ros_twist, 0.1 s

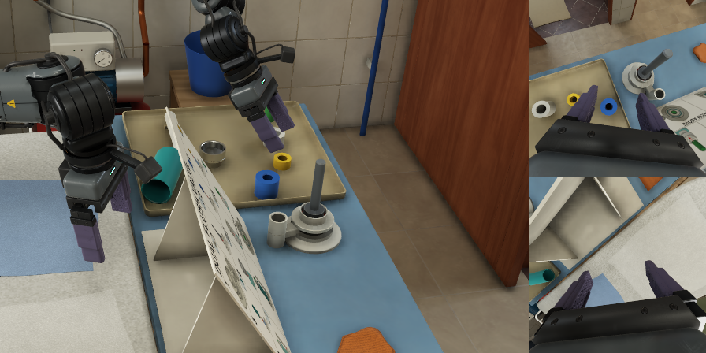R 463 -61 240, 6 13 -99, 37 -92 -10, 94. L 432 425 154, 54 19 -82, 34 -94 0, 69. Base. Camera 1155 -758 1030, -44 69 -58, 81 58 8

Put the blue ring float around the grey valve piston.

right_twist: {linear: {x: 0.000, y: 0.000, z: 0.000}, angular: {x: 0.00, y: 0.00, z: 0.00}}
right_gripper: {position: 0.094}
left_twist: {linear: {x: -0.043, y: 0.012, z: -0.161}, angular: {x: 0.00, y: -0.03, z: 0.05}}
left_gripper: {position: 0.069}
cmd_vel: {linear: {x: 0.000, y: 0.000}, angular: {z: 0.00}}
